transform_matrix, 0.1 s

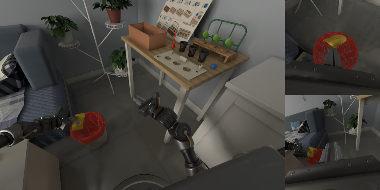R 545 -121 642, 89 42 -17, 42 -91 0, 14. L 692 306 415, 55 -43 -71, -74 -65 -18, 2. Base. Camera 127 -24 1107, 67 -21 -71, -30 -95 0
right matrix: 0.154 0.423 0.893 0.545 0.074 -0.906 0.416 -0.121 0.985 0.002 -0.170 0.642; gripper: 0.014
left matrix: 0.386 -0.738 0.554 0.692 -0.627 -0.650 -0.429 0.306 0.677 -0.182 -0.713 0.415; gripper: 0.002
base: 0.000 0.000 0.000

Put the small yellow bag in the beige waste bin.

right matrix: 0.153 0.423 0.893 0.545 0.073 -0.906 0.417 -0.121 0.985 0.002 -0.170 0.641
left matrix: 0.397 -0.722 0.566 0.691 -0.627 -0.664 -0.408 0.305 0.671 -0.193 -0.716 0.365; gripper: 0.004
